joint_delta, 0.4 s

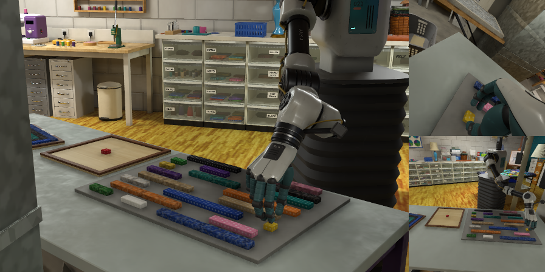R joints 42 11 51 -18 -64 46, 630 -414 887, 1 -2 -100, 67 -74 2, 27, tips 15 26 125, 24 67 125, 7 68 125, -10 40 66, -21 39 60. Torso joints 399. Base. Camera 1561 -686 1316, -95 13 -27, 14 99 0

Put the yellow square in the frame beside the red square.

R499500462493536517499t500500500m500500500r500500500l500500500 B500500500
